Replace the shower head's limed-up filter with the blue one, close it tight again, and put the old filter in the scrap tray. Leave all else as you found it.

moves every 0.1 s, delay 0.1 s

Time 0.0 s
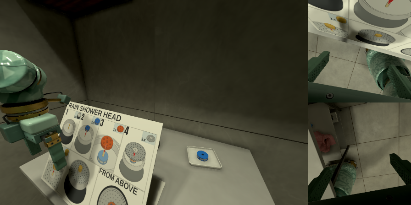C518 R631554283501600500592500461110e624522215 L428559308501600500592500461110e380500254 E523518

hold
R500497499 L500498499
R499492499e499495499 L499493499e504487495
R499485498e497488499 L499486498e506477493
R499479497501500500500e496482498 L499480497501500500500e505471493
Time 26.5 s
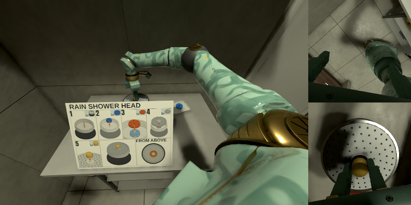C542 R471607379501600500544500410029e534536347 L382552219500600501575499566110e414484156 E459542

R498498499499445501500
R498498499499445500500
R499498499499446500500
R499498499499445500500
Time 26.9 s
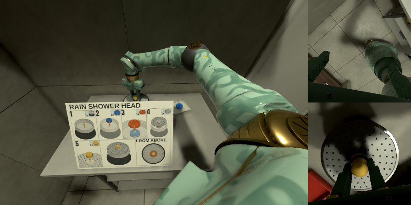C542 R471607379500600501595500470029e534535347 L382552219500600501575499566110e414484156 E459542

R499498499499445500500
R499498499499449500500
R500498499500468500500
R500498499500488500500
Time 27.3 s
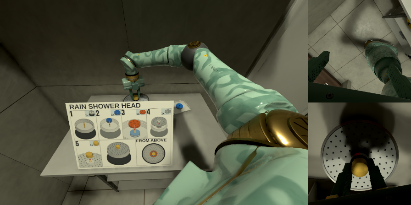C542 R471607379500600500589500545029e534534347 L382552219500600501575499566110e414484156 E459542

hold
hold
R500498499500500500515
hold
hold
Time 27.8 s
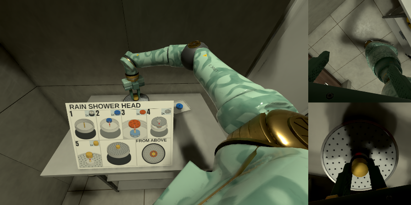C542 R470607379500600500588500547035e534534347 L382552219500600501575499566110e414484156 E459542

hold
R501500500500504500500
R500500500500522500500
R500500499500541500500
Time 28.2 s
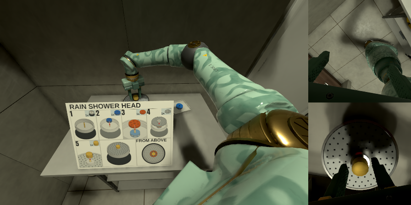C542 R470606379500600500589500545044e534534347 L382553219500600501575499566110e414484156 E459542

R500499499500551500500
R501500500500553500500
R501500500500553500500
R500500499500553500500
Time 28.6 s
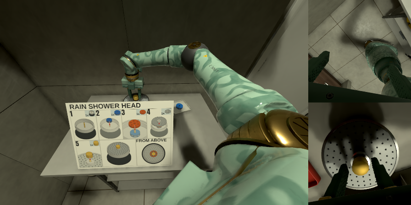C542 R470606379500600500598500479044e534535347 L382553219500600501575499566110e414484156 E459542

R500499499500554500500
R500500500501554499500
R500500500501553499500
R501500499500552500500
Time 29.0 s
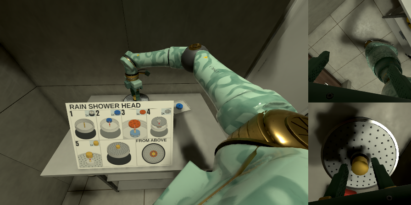C542 R470606379500600500545500411044e534536347 L382552219500600501575499566110e414484156 E459542

R501499500500553500500
R500499500500553500500
R500500500501553500500
R500500499501553500500
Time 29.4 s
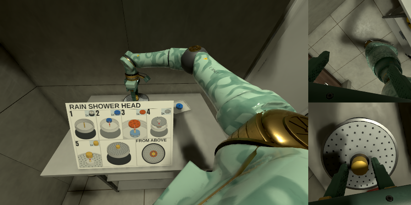C542 R470606379500600499479499402044e534537347 L382552219500600501575499566110e414484156 E459542

R501500499500553500500
R501499500500553500500
R500500500500554500500
R500500500500553499500
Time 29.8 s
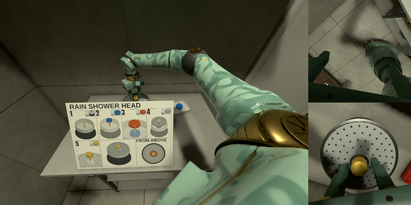C542 R471606378500600500416500446044e535539348 L382552219500600501575499566110e414484156 E459542

R500500500500553499500e498502500
R500499500501553500500
R500499499501553500500
R501500499500553500500
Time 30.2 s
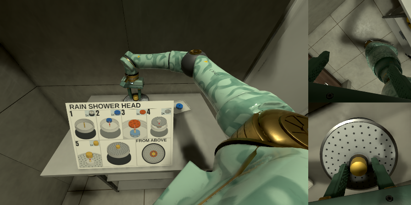C542 R471606379500600500405500530044e536541348 L382552219500600501575499566110e414484156 E459542

R500500499500554500500
R500500500500550500500
R500499500500531500500
R501500500500511500500
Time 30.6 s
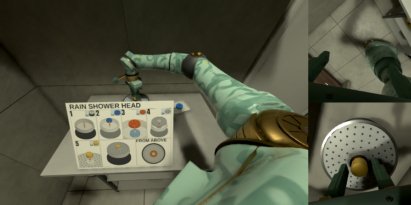C542 R470607378500600500445500583044e536543348 L382552219500600501575499566110e414484156 E459542

hold
R500500500500500500471
hold
R500499499
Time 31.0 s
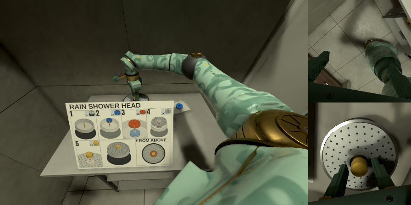C542 R470607378500600500454500589029e536543348 L382552219500600501575499566110e414484156 E459542

hold
R500499500500496500500
R500499500500478500500
R500499500500458500500
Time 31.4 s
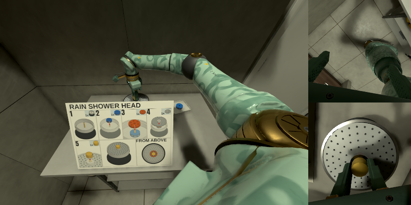C542 R470607378500600500452500588029e536543348 L382552219500600501575499566110e414484156 E459542

R500499500500448500500
R500499500500447500500
R500499501500447500500
R500498501500447500500
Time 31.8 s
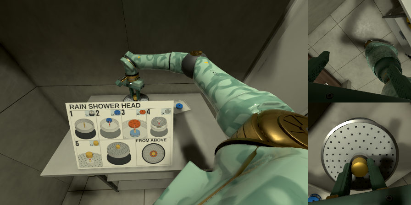C542 R471607378500600500407500537029e536541348 L382552219500600501575499566110e414484156 E459542

R499498501500447500500
R499498501500447500500
R499498501500446501500
R499498501500446501500
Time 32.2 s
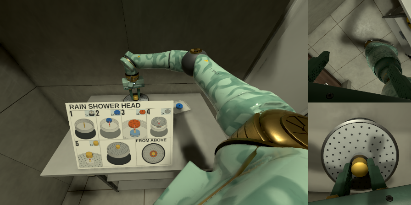C542 R471607378500600500412500452029e535539348 L382552219500600501575499566110e414484156 E459542

R499498501500447501500
R499498500500446501500
R499498500499447501500
R499497500499446501500
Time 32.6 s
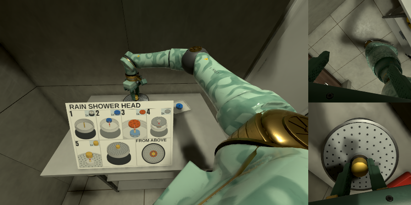C542 R471607378500600500472500404029e535537347 L382552219500600501575499566110e414484156 E459542

R498497500499446501500
R498497500499446501500
R499497500499447501500
R499497499499447500500
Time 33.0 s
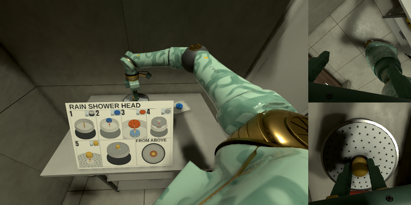C542 R471606378500600500539500408029e534536347 L382552219500600501575499566110e414484156 E459542

R499498499500447500500
R499498499500446501500
R499498499500447501500
R500499499499447500500
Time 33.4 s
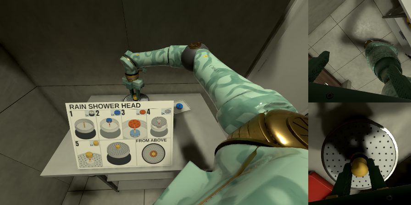C542 R471606379500600500596500472029e534534347 L382552219500600501575499566110e414484156 E459542

R500499499500446500500
R500499499500450500500
R500499499500469500500
hold
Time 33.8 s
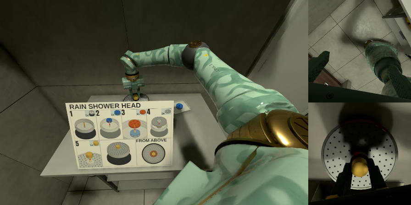C542 R471606378500600500590500543029e534533347 L382552219500600501575499566110e414484156 E459542

R500499500500498500500
hold
hold
R500496499
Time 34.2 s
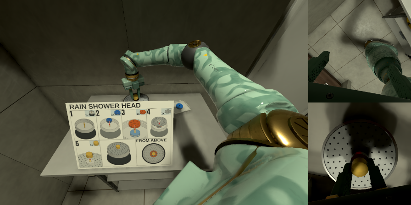C542 R471606379500600500588500547029e534533347 L382552219500600501575499566110e414484156 E459542

R500493499
R500490499
R502489500
R509488504500503500500
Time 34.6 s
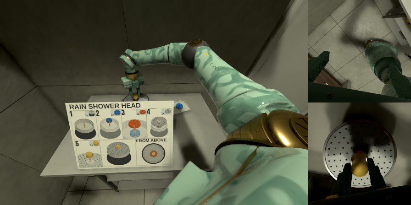C542 R470603378500600500588500547029e534531347 L382552219500600501575499566110e414484156 E459542

R518488510500505500500
R530496518499508500500
R539506523499510500500
R543516525500511500500
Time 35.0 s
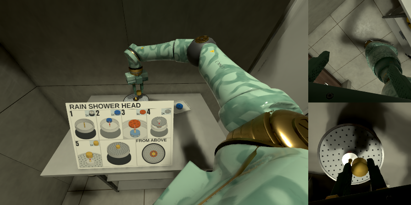C542 R478600383500600500591500541029e540530347 L382552219500600501575499566110e414484156 E459542

R542522525501511500500
R539528523500511500500
R535533521500511500500
R530540519501512500500
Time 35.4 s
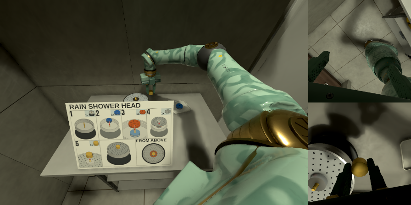C542 R495609393500600500597500525029e549536348 L382552219500600501575499566110e414484156 E459542

R524543516501511500500
R517543510500510500500
R509538505501508500500
R503528502501505500500
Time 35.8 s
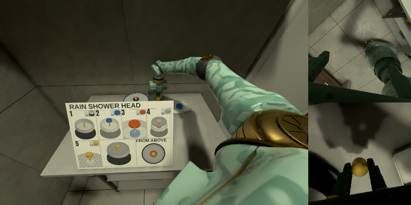C542 R506627400500600499600500509029e549546348 L382552219500600501575499566110e414484156 E459542

R500518500
R499510499
R499507500
R500503500
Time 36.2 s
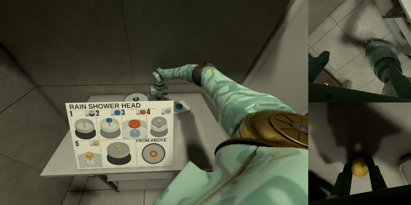C542 R507636400500600500600500505029e547552348 L382552219500600501575499566110e414484156 E459542

hold
R500500499
hold
R500500499500500500523
hold
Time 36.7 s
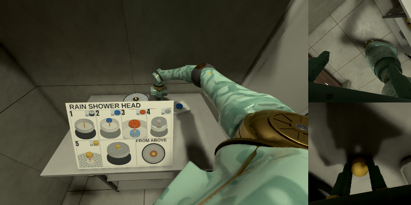C542 R507637401500600500600500505029e547552348 L382552219500600501575499566110e414484156 E459542

hold
hold
R500499500
R500495500
R500491500
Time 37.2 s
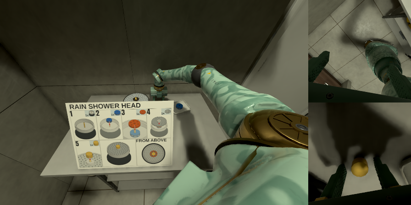C542 R507637400500600500600500505052e547552347 L382552219500600501575499566110e414484156 E459542

R501486500
R500481499500501500500
R498473498500506500500
R494464495500511500508
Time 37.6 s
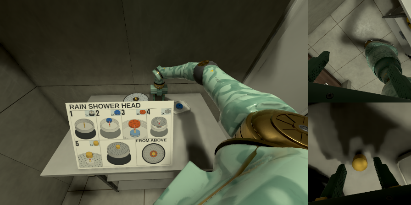C542 R507630400500600500600500503052e550547348 L382552219500600501575499566110e414484156 E459542

R487458491499515500500
R480455487499517499500e497473500
R472458482500518499500
R466463479500518500500
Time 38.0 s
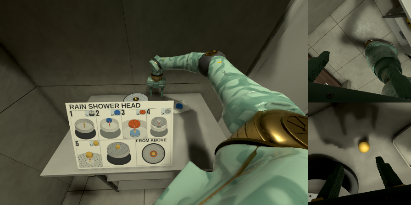C542 R501615397500600500599500484060e551539348 L382552219500600501575499566110e414484156 E459542

R463469476500518500500
R460474475499517500500
R458480474499517500500
R458487475500517500500
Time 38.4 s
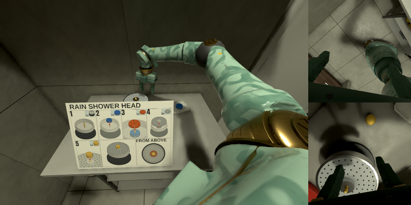C542 R486601388500600500591500459060e545532348 L382553219500600501575499566110e414484156 E459542

R467498480500514500500
R478506486500510500500
R489508493500506500500
R497505498
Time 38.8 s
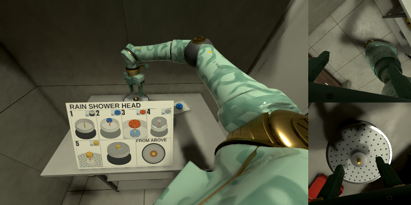C542 R471600379500600500581500441060e535531347 L382553219500600501575499566110e414484156 E459542

hold
hold
hold
R500508500
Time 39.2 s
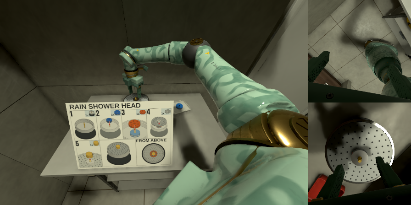C542 R470601379500600500579500439060e534532347 L382553219500600501575499566110e414484156 E459542

R501516500500499500500
R501520500
R500518500
R500514499
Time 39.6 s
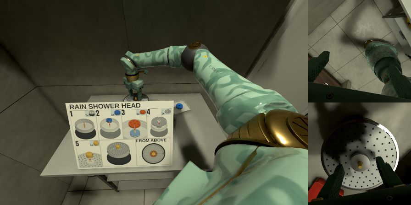C542 R471608379500600500580500440060e534535347 L382553219500600501575499566110e414484156 E459542

R500508500
hold
hold
R500500500500500500463
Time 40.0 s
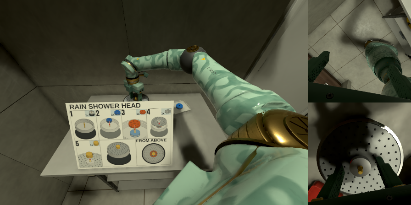C542 R471611379500600500580500440060e533537347 L382553219500600501575499566110e414484156 E459542

hold
hold
hold
R501499499
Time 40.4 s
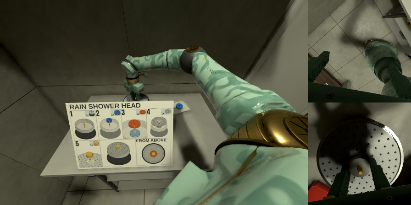C542 R470611379500600500580500440037e533537347 L382553219500600501575499566110e414484156 E459542

R501495499
R500491500
R500487500
R500484499
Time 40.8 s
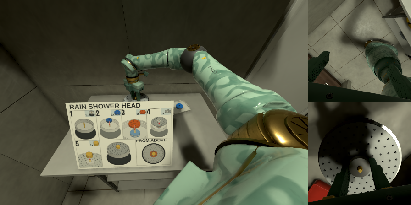C542 R471609379500600500580500440037e534536347 L382553219500600501575499566110e414484156 E459542

R500481499
R503480499
R513483497
R525487494
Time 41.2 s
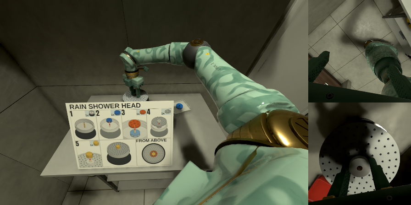C542 R473601378500600500580500440037e537531347 L382553219500600501575499566110e414484156 E459542

R539492490
R550495488
R555498487
R555501486
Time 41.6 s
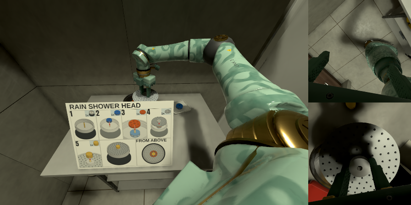C542 R489598374500600501580501440037e552530347 L382553219500600501575499566110e414484156 E459542

R554504486
R555505486
R555507486
R554508486499500500500
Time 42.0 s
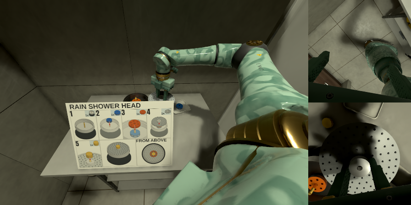C542 R512600369500600501580501440037e575532342 L382553219500600501575499566110e414484156 E459542

R554511486
R553513487
R553516487
R551519487
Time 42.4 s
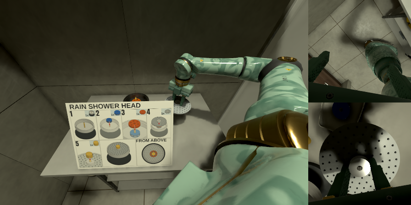C542 R534604363499600500580501440037e595540330 L382553219500600501575499566110e414484156 E459542

R550524488e531526462
R547528489e526522464
R541535489e520514469
R536539491e515504476
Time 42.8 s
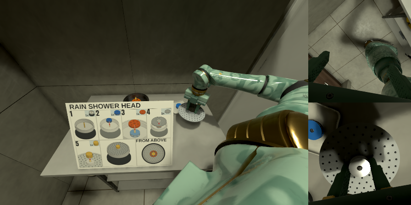C542 R557617358500600500580500440037e611551311 L382552219500600501575499566110e414484156 E459542

R525540494e507498489
R514538497e500492502
R506529498e497492507
R502518499
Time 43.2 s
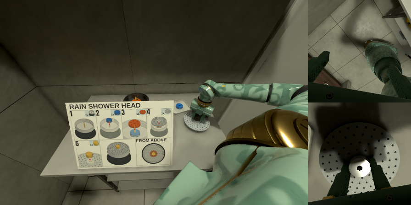C542 R564632356501600500580499440037e612550309 L382552219500600501575499566110e414484156 E459542

R501511500
R500508500
R499504500
R500504500
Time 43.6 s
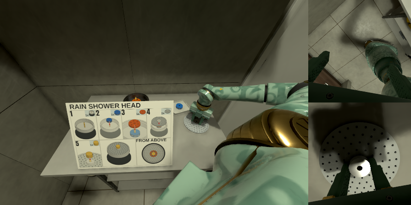C542 R564636357501600500580500440037e611549312 L382552219500600501575499566110e414484156 E459542

hold
hold
R500502500e499496503
R500500500500500501524e499496502
R500499500
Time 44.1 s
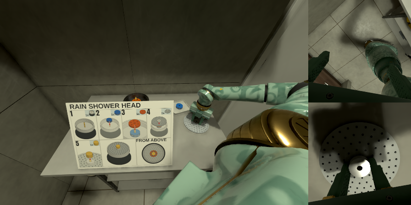C542 R564636356501600500580500440037e611548312 L382553219500600501575499566110e414484156 E459542

hold
hold
hold
R500497500
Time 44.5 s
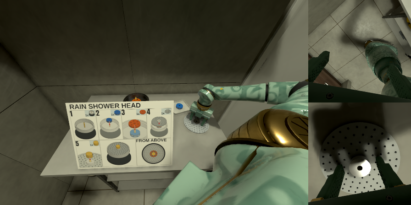C542 R564636356500600500580500440061e611548312 L382552219500600501575499566110e414484156 E459542

R500493500
R500489500
R499485500
R494477501
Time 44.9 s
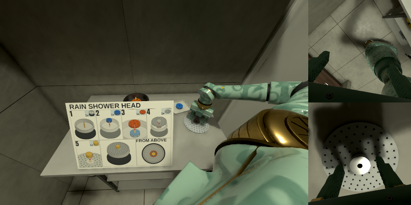C542 R564632356500600500580500440061e612547310 L382552219500600501575499566110e414484156 E459542

R488468502
R476464505
R465465508
R457469511
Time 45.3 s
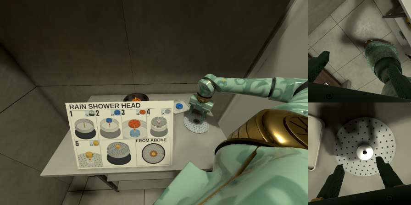C542 R558621357499600500580501440061e611546311 L382552219500600501575499566110e414484156 E459542

R454474512500500499516
R452477512
R451480511
R451483511
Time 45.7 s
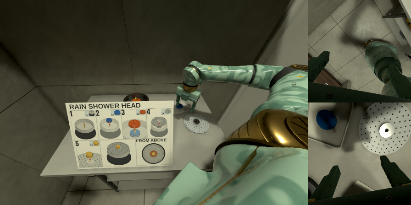C542 R536608363500600500580500440077e597542329 L382552219500600501575499566110e414484156 E459542

R450484512e459486531
R449486512e457486527
R449487513
R449490512
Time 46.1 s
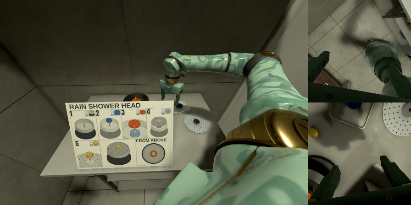C542 R517602367500600500580500440077e583538338 L382552219500600501575499566110e414484156 E459542

R448490512
R447492513
R448494513
R448496513
